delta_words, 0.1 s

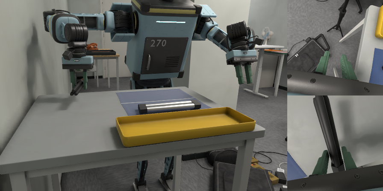R -257 215 863, -1 100 0, -100 -1 -9, 33. L 406 184 855, 11 91 -39, -96 0 -28, 29. Base. Camera 275, 0 28 96, 100 -1 0

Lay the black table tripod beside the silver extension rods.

R right 41 up 3 near 5 cw 9 close 33 L right 0 B500500500
